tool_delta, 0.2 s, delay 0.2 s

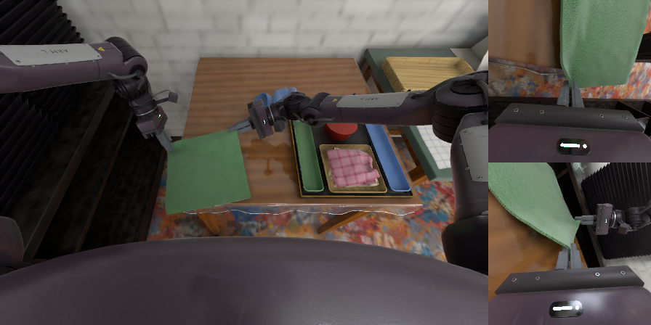R -37 493 404, -93 34 -16, -38 -88 29, 3. L -248 530 363, 25 90 -35, 11 -38 -92, 3. Base. Head 0 60. Camera 1250, 0 87 50, 100 0 0

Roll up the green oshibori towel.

R500500500500500500501 L501500500500500499533 B500500500
